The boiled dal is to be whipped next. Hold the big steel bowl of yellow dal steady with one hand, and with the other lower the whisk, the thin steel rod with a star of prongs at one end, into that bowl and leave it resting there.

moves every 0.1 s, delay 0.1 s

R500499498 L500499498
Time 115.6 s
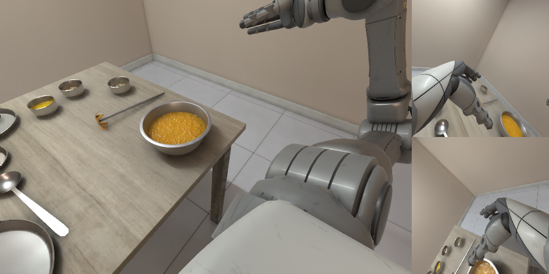C546 R526536384408534517527525593104t509490633i525612635m507613635r489613631e608585330 L394526304571546554556512418104t509510633i525388635m507387635r489387631e367577206

Ri499500500m500498500
Ri497500500m499479498r500489501
Ri494500500m498453484r499455493
Ri493500499m500442458r499437468
Rm501459454r500447443
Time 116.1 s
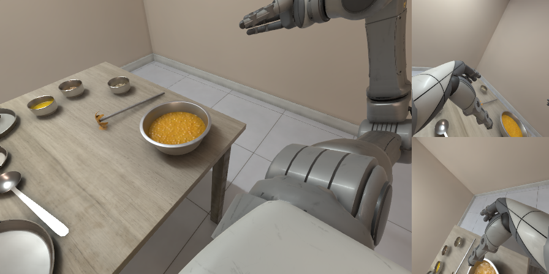C546 R526536384408534517527526593094t509490633i522612635m505588632r488595632e608585330 L394526304571546554556512418104t509510633i525388635m507387635r489387631e367577206

Rm502483468r500476450
Rm501496487r501495477
Rm500499493r502500493
Rm500500495r501501497
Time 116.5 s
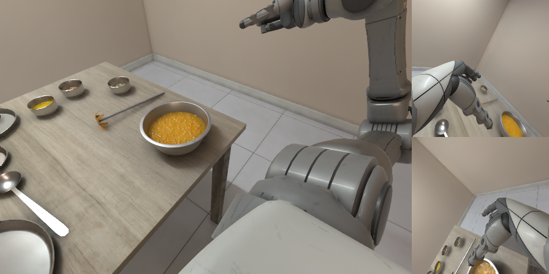C546 R526536384408534517527526593074t509490633i517612634m507547585r488543575e608585330 L394526304571546554556512418104t509510633i525388635m507387635r489387631e367577206

R496500501501498499500t501505501i500492502 L506500501500501502500t500497501i500503501m500503500r500503500
R483505506504493495500t501508501i499488502 L518503506500502506500t501494501i500506501m500506500r500506500
R470510511507487491500t502510500i500487501 L531506511500504511500t501491500i500509500m500509500r500509500
R460514514509483488500t502510500i500489500 L542508515500506515500t502490500i500510500m500510500r500510500
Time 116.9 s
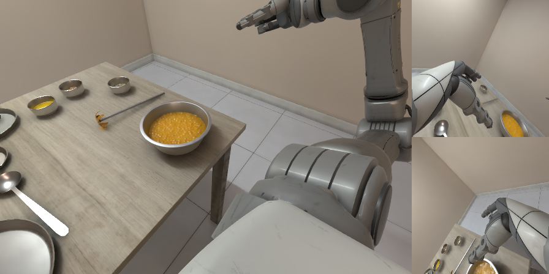C545 R522537386408537513523522595065t509495634i517605636m507547581r489544572e607584332 L398527306569549553554514417100t509507634i525391636m506390635r489390631e367577208

R453517516511481487500t502510500i500490500 L549509517500507517500t502491499i500509499m500511500r500511500
R449519517512479486500t502510500i500490500 L553511517500508519500t502491500i500510500m500511500r500511500e506487530
R447521517512478485500t502510500i500489500 L556513516500508520500t502490500i500510500m500511500r500511500
R447523517512478485500t502511500i500489500 L557515516501508521500t502489500i500510500m500511500r500510500
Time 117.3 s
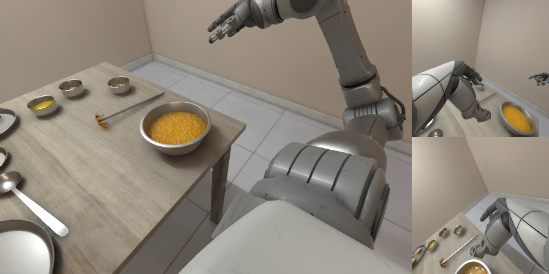C546 R505544391415552497501508600048t511506634i516592636m507547580r489544572e601578342 L415531312561563547543524413077t511496634i525402635m506402635r489402631e369571218

R448524516512479486500t502510500i500489500 L556516514502509522500t502489500i500511500m500511500r500510500
R448526516512480486500t502509500 L556518512502510522500t502490500i500510500m500506500r500506500
R449529515511480487500t501508500i500494500 L557519511502510522500t500493500i500504500r500505500e517482537
R451531514511481487500t501507500i499496499e463482528 L556521511503510523500t500502500i500501500m500501500r500501500e521481538
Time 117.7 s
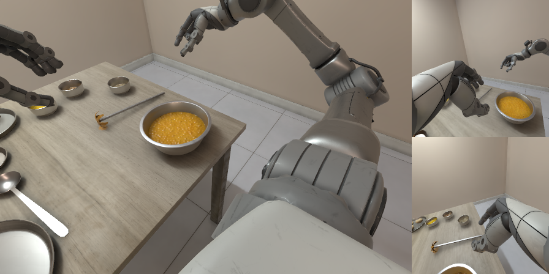C546 R480558399436574480464493593026t514520634i517578636m507547580r489544572e590566354 L442540320541581541517537409048t513481634i525418636m506417635r489416631e373562231

R454534513511482488500t500503499i501491498m500500499r500500499e458495526 L554524510503510523500t500501500i500502500m500504500r500503500e521482536
R457536512510483489500t500498500i500499500m500501500r500499500e455508524 L549529509503510521500i500501500m500501500r500503500e521489531
R462538509509485491500t500500501i500500501m500500501 L539534509503508516500t501483497i499509498m500504499e520500525
R468538506507489493500t500503501i499502501m500500501 L525539508502505510500t500500501i500501500m500501500r500501500e513512514
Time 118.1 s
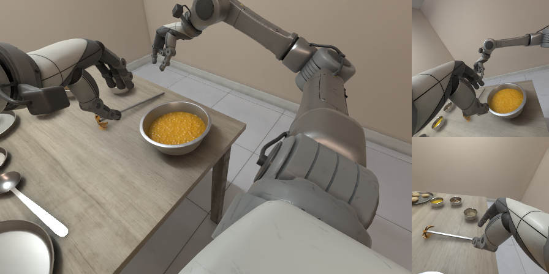C546 R461574406458588477438491578018t514525633i517571635m507547580r489544571e572562366 L465552325517590540489542410045t513481634i525420636m506420635r489419631e382555247

R475537503505492495500t500503500i500497500 L513540507501503505500t500501500e507521505
R482533501504494496500t501503500i499500500 L507536506500502502500t499506501e506525502
R488530500503496498500 L504531505500501501500
R494524499502498499500t500501500i500501500 L502525504
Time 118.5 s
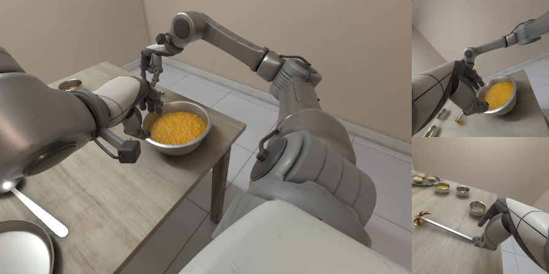C546 R450591408470593478426492567016t515527634i517572636m507547581r489543572e560570369 L472569329510591541480542412041t514478634i525421635m506421635r489420631e387562251

R497518498 L502518502
R499508498 L501508500
hold
L500499499
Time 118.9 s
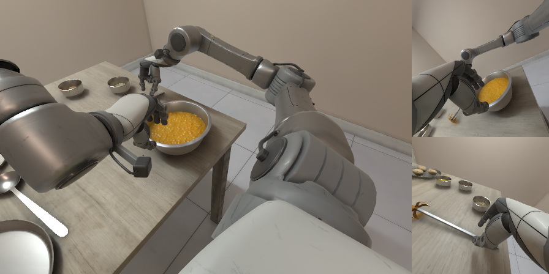C546 R448599408471594479425492566015t515528634i517573636m507547581r489543572e559574369 L473578330510591541479542412041t514478634i525421636m506420635r489420631e387567250

hold
hold
R500498499
R500497498 L500498498
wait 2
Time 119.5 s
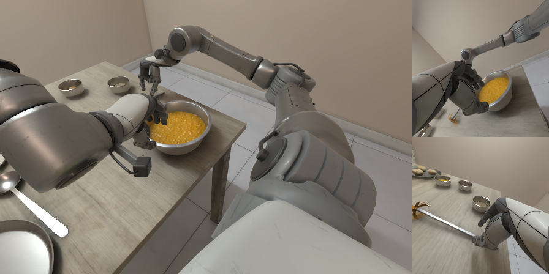C546 R448599408471594479425491566015t515528634i517573636m507547581r489543572e559574369 L473577330510591541479542412041t514478634i525421636m506420635r489420631e387567250

hold
Rt500501500i500499500
R501501499t500507499i500493499m500500499r500501499
R501503499t500501500i499499500r500501500
R501504499t500504499i500496499
R501505499t500499500i500502500
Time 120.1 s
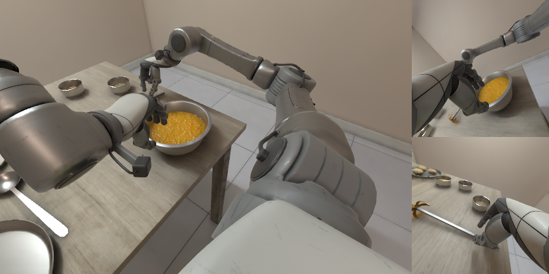C546 R448600408471594479425491566010t516532634i517569635m507547580r489544571e559575369 L473577330510591541479542412041t514478634i525421636m506420635r489420631e387567250

R501505498i500501500
R501504498
R501504499
R500504499
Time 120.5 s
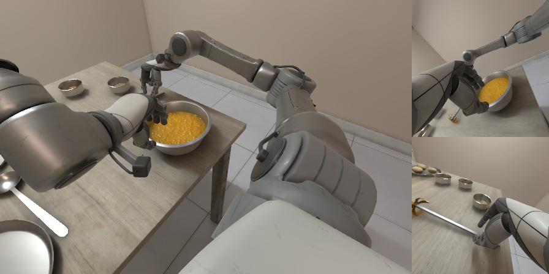C546 R449602408471594480425491566011t515531634i517570635m507547580r489544572e560576368 L473577330510591541479542412041t514478634i525421636m506420635r489420631e387567250

R500504499
R500503498
R500503498
R500503499
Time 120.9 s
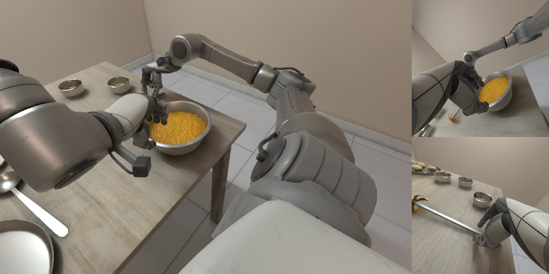C546 R449605408471594479425491566011t515531634i517570635m507547580r489544572e560577368 L473577330510591541479542412041t514478634i525421636m506420635r489420631e387567250

R500503499
R500503499
R501503499
R501503499
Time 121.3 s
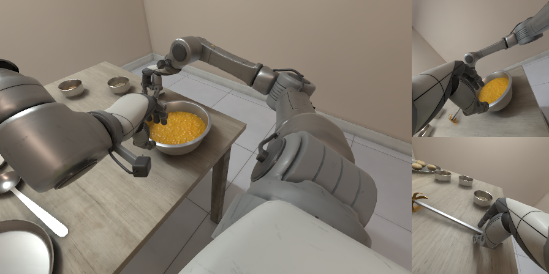C546 R448607408471594479425491566011t515531634i517570635m507547580r489544572e560578368 L473577330510591541479542412041t514478634i525421636m506420635r489420631e387567250

R500503498
R500504498
R500499499t500499501
hold
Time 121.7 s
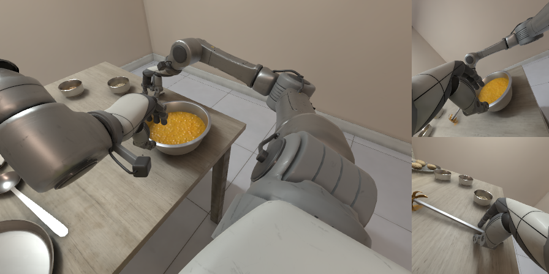C546 R448607408471594480425491566010t516532634i517570635m507547580r489544572e560578368 L473577330510591541479542412041t514478634i525421636m506420635r489420631e387567250

Rt500498501
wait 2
Rt500498500
Rt500502500i499499500 L500501499t500498500i500502500m500502500r500502500
Rt501505500i500496500 L501507502t501495500i500505500m500505500r500505500
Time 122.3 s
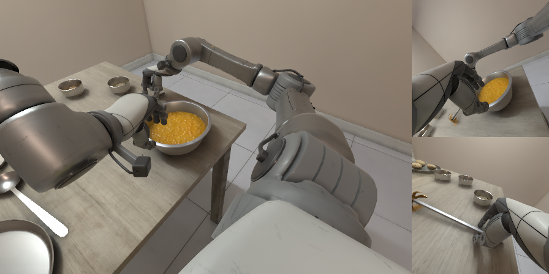C546 R448607408471594479425491566011t515531634i517570635m507547580r489544572e560578368 L473577330510591541479542412041t514478634i525421636m506420635r489420631e387567250

L502513504m500505500r500505500
Rt501505500i501495500 L502519506t500499500i500501500m500501500e501502500
Rt501505500i501496500 L502521507t501489498i500506498m500503499e499497500
Ri501496500 L502520507t500500501i500501500m500501500e501503500
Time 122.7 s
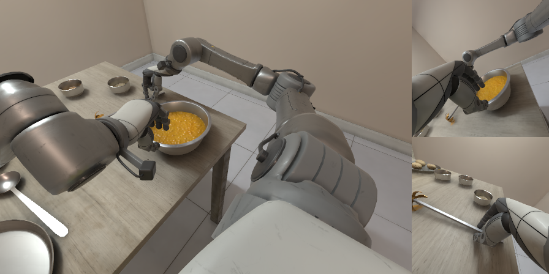C546 R449607408471594479425491566004t516536634i517566635m507547580r489544572e560578368 L474583333510591541479542412032t515474634i525426636m506425635r489425631e388568250

Rt501504500i500496500 L502520506t500497500i500502500
Rt501504500i500496500 L502517505t499504501i500498501
R500499498t501504500i500495500 L501514505
Rt501507497i501492497r500500499 L501511504
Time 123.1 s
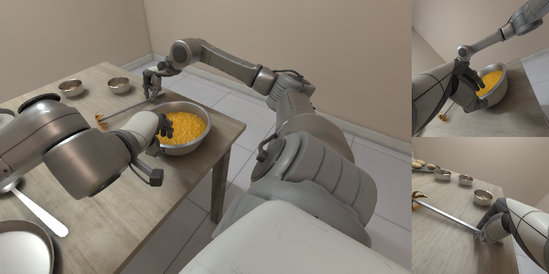C546 R449608408471594479425491566000t517540635i517562636m507547580r489544572e560578368 L474592336510591541479542412028t515471634i525428635m506426635r489425631e389571250

Rt502522491i504478490m500500497r500500497 L501508502i500499500
Rt504535482i507466481 L501503501
Rt505538480i508465479m500500496r500500497
Rt505537480i507464479m500500497r500500497
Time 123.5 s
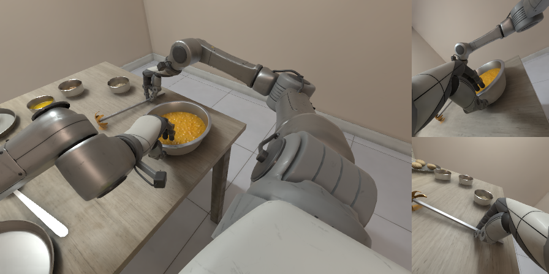C546 R448608408471594479425491566000t517543634i518559635m507547577r489544569e560578368 L475596338510591541479542412030t515472634i525426635m506426635r489425631e390574250

Rt505537480m500500497r500500497
Rt505537480m500500497r500500497
Rt505536480i508464478m500500497r500501497
R501496499t505536480m500500497r500501497 Lt500497500i500502500m500502500r500502500
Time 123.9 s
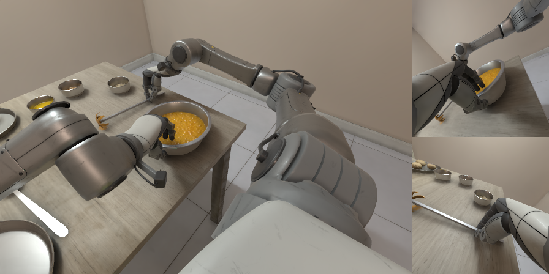C546 R448608408471594479425491566000t517543634i518559635m507547574r489544565e560578368 L475596338510591541479542412030t515473634i525426635m506426635r489425631e390574250

R501486499t505536480m500500497r500501497 Lt501495500i500505500m500505500r500505500
R501473498501501500500t504536480m500500497r500501497 Lt501495500i500505500r500505500
R503461497t504536480m500501497 Lt501495500i500505500m500505500r500505500
R507453495502502502500t504536480r500501499 Lt501496500i500505500m500505500r500505500
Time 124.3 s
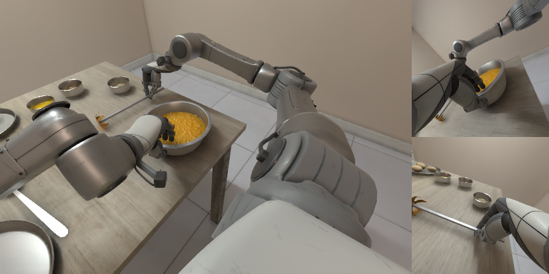C546 R449602408471594480426491566000t517543633i518560635m507547570r489545562e560575368 L475596338510591541479542412022t515468634i525430635m506430635r489430631e390574250

R516452491503504503500t504536480 Lt501496500i500505500m500505500r500505500
R526455487503505504500t504536481e530475492 Lt501496500i500505500m500505500r500505500
R534460483504505505500t504536481e537475486 Lt501496500i500505500m500505500r500505500
R538465480504505505500t504536481e543477480 Lt501496500i500505500m500505500r500505500
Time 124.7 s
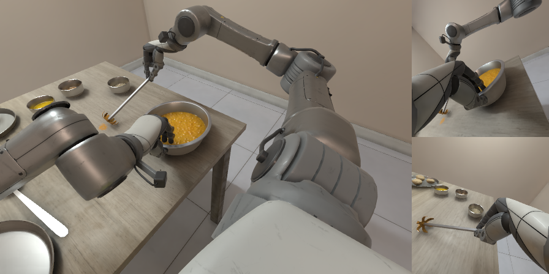C546 R455582405466593486430485570000t517543633i517560635m507549568r489546560e569563367 L475596338510591541479542412011t516464634i525436636m506436635r489436631e390574250

R540470478504505504500t504536481e541486477 Lt500501500i500506500m500505500r500505500
R542474478504505504500t504536481e536504476 Li500506500m500505500r500505500
R544477478503505504500t504536481e534523475 Lt501490497i499504498m500502499r500506500
R546479477503506504500t504536481 L500500499t503475492i498511495m500505497r500504498
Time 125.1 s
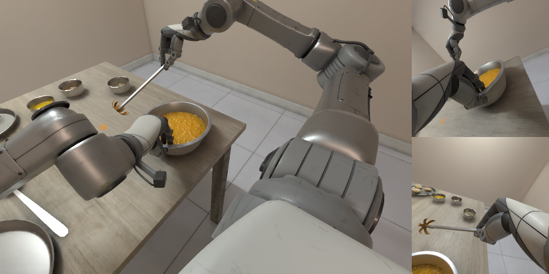C546 R472569396459591496437475574000t517543634i517560635m507548568r489546560e587558357 L475596338510591541479542412005t516464635i525443636m506442636r489441632e389574250

R547481477504506504500t504536481 Lt505463484i496516491m500508495r500507497
R548484477504505504500t504536481 Lt505460480i496519490m499509495r500509496
R549488477503505503500t504536481 Lt505462480r500509496
R548491476503505503500t504536481 Lt504465483i492516492m499506497
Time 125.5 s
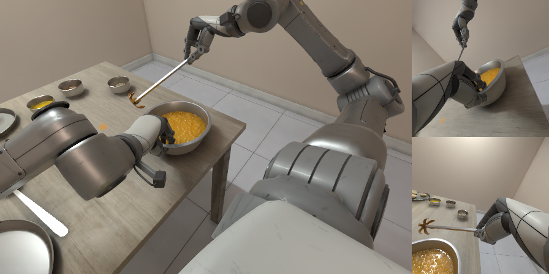C546 R492560387452588505446466577000t517543634i518560635m507548568r489546561e599572345 L474596338510591541479542412000t517460634i529446634m506446633r489441632e389574250

R544494478503505503500t504536481 Lt505463480i494520489m500507496r500509496
R540498481502504502500t504536481 Lt505463481m500508496
R534500484502503502500t504536481 Lt504463481
R526501487501502502500t504536481 Lt504464481
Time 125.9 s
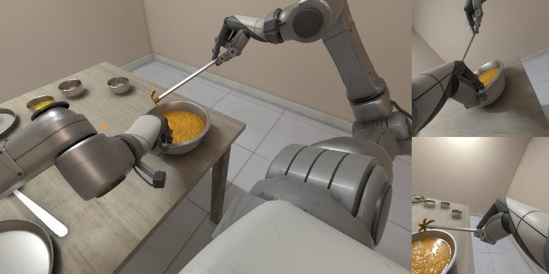C546 R511557378449585513453460579000t517543634i518560635m507548568r489546561e607585331 L474596338510591541479542412000t517458634i524445635m506445634r489441632e389574250

R515501492500501501500t504536481 Lt504463481
Rt504536481i508463478 Lt504463481
Rt504536481 Lt504463481
Rt504536481 Lt504463481
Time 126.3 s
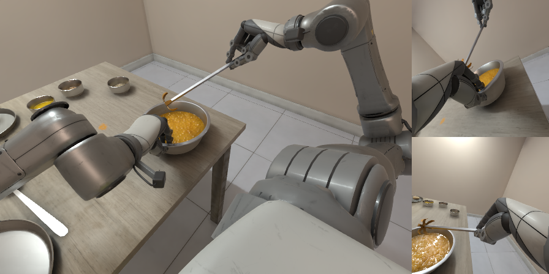C546 R518558375448584516456458579000t517543634i518560635m507548568r489546561e608590324 L474596338510591541479542412000t517459634i525445635m505445634r489441632e389574250

Rt504536481 Lt504463481
Rt503536481 Lt504463481
R499503498501501500500t503536481 Lt504463481
R497511497501502499500t503536481 Lt504463481
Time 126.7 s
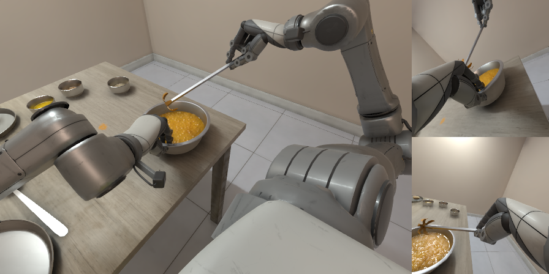C546 R518558375448584515456458579000t517543634i518560635m507548568r489546561e609590324 L474596338510591541479542412000t517459634i525445635m505445634r489441632e389574250

R496518496501502499500t503536481 Lt503463481
R495522496502503499500t503536481 Lt503463481
R494524495502503499500t503535481 Lt503463481
R494525495502502500500t503535481 Lt503464481
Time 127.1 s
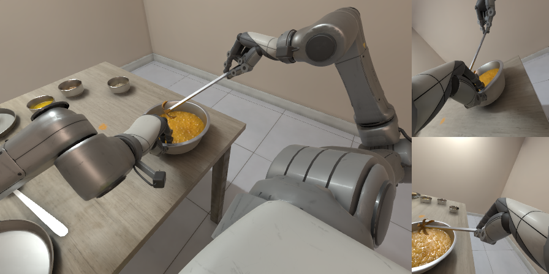C546 R517564374450584518458457580000t517543634i518560635m507548568r489546561e608595321 L474596338510591541479542412000t517459634i525445635m505445634r489441632e389574250

R494524495501502500500t503536481 Lt503464481
R494521496500502500500t503536481 Lt503464481
R495519496500502501500t503535481 Lt503464481
R496517497t503535481i508463477 Lt503464481
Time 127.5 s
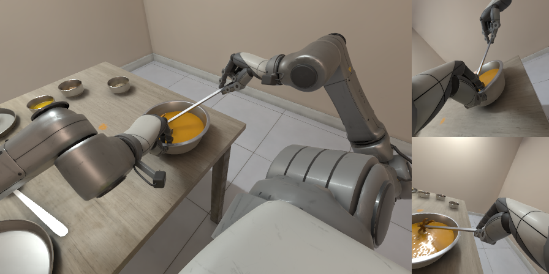C546 R514575373451584522460456581000t517543634i518560635m507548568r489546561e607602314 L474596338510591541479542412000t517459634i525445635m505445634r489441632e389574250

R496515497500500501500t503535481 Lt503464481
R497513497500500502500t503535481 Lt503464481
R498510497499501503500t503536481 Lt502464481
R499508498499501503500t503535481 Lt502464481
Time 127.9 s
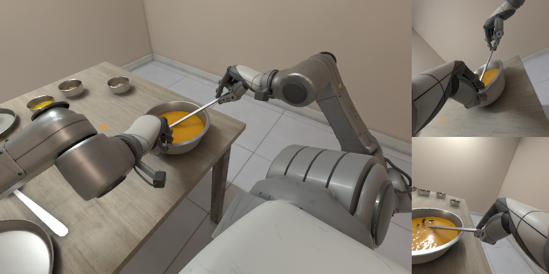C546 R512584372449583523462455581000t517543633i518559635m507548568r489546561e605609309 L474596338510591541479542412000t517458634i525445635m505445634r489441632e389574250

R499504499t503535481 Lt502464481
R500501499t503535481 Lt502464481
Rt503535481 Lt502464481
Rt503535481 Lt502464481
